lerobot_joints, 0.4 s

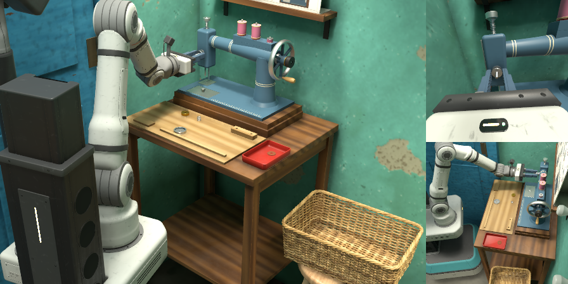R joints -13 16 120 -141 53 155, 692 34 169, 96 -29 0, -29 -96 -1, 24. Torso joints 224. Base. Camera -974 -716 793, 82 34 -46, 39 -92 1
{"j1.pos": -13.4, "j2.pos": 15.9, "j3.pos": 120.1, "j4.pos": -140.8, "j5.pos": 53.0, "j6.pos": 154.5, "grip.pos": 22, "t1.pos": 224.4, "forward.pos": 0.0, "left.pos": 0.0, "turn_left.pos": 0.0}

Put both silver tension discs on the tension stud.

{"j1.pos": -12.8, "j2.pos": 16.7, "j3.pos": 118.9, "j4.pos": -141.3, "j5.pos": 52.5, "j6.pos": 154.7, "grip.pos": 16, "t1.pos": 224.5, "forward.pos": 0.1, "left.pos": 0.0, "turn_left.pos": 0.0}
